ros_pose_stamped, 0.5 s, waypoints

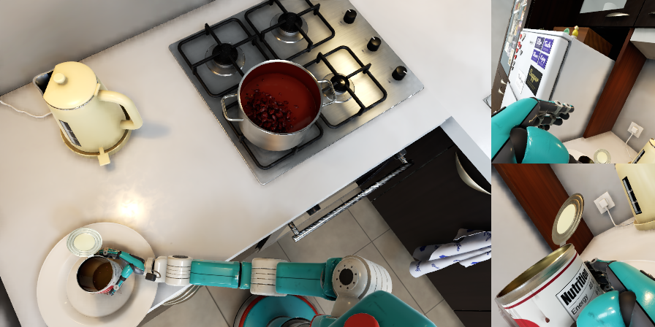R 545 -64 65, 70 71 -1, 71 -70 4, 63, tips 13 -12 80, 13 78 77, 2 77 79, -8 78 76, -18 74 64. L 275 67 388, 56 -80 -21, -83 -54 -11, 63, tips 10 8 81, 14 -69 82, 3 -70 83, -8 -70 80, -19 -69 68. Camera 283 -53 953, 2 -36 -93, -97 -21 7
right_pose: {position: {x: 0.5448, y: -0.0642, z: 0.0651}, orientation: {x: -0.650, y: -0.286, z: -0.655, w: 0.259}}
right_gripper: {position: 0.0634}
right_thumb: {thumb_x: 0.0125, thumb_y: -0.0123, thumb_z: 0.0796}
right_index: {index_x: 0.0134, index_y: 0.0778, index_z: 0.0772}
right_middle: {middle_x: 0.0020, middle_y: 0.0772, middle_z: 0.0794}
right_ring: {ring_x: -0.0084, ring_y: 0.0777, ring_z: 0.0758}
right_little: {little_x: -0.0183, little_y: 0.0739, little_z: 0.0639}
left_pose: {position: {x: 0.2754, y: 0.0668, z: 0.3884}, orientation: {x: 0.667, y: -0.401, z: 0.572, w: 0.259}}
left_gripper: {position: 0.0634}
left_thumb: {thumb_x: 0.0099, thumb_y: 0.0076, thumb_z: 0.0813}
left_index: {index_x: 0.0139, index_y: -0.0694, index_z: 0.0821}
left_middle: {middle_x: 0.0026, middle_y: -0.0697, middle_z: 0.0827}
left_ring: {ring_x: -0.0083, ring_y: -0.0702, ring_z: 0.0802}
left_little: {little_x: -0.0186, little_y: -0.0686, little_z: 0.0676}

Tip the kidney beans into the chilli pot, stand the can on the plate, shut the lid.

right_pose: {position: {x: 0.5398, y: -0.0694, z: 0.0654}, orientation: {x: -0.653, y: -0.290, z: -0.652, w: 0.255}}
right_thumb: {thumb_x: 0.0104, thumb_y: -0.0165, thumb_z: 0.0764}
right_index: {index_x: 0.0134, index_y: 0.0787, index_z: 0.0766}
right_middle: {middle_x: 0.0030, middle_y: 0.0780, middle_z: 0.0779}
right_ring: {ring_x: -0.0084, ring_y: 0.0778, ring_z: 0.0759}
right_little: {little_x: -0.0183, little_y: 0.0763, little_z: 0.0614}
left_pose: {position: {x: 0.2755, y: 0.0669, z: 0.3884}, orientation: {x: 0.667, y: -0.401, z: 0.571, w: 0.259}}
